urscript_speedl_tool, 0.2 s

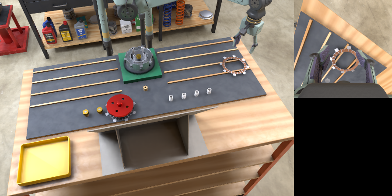R 450 833 954, 0 100 0, 70 0 -71, 74. Base. Camera 926, -2 79 61, 100 3 0

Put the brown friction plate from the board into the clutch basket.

speedl(in_tool([-0.001, 0.001, 0.079, 0.00, 0.00, 0.00]), a=5)
rq_move(99)
set_base([0.000, 0.000, 0.00])
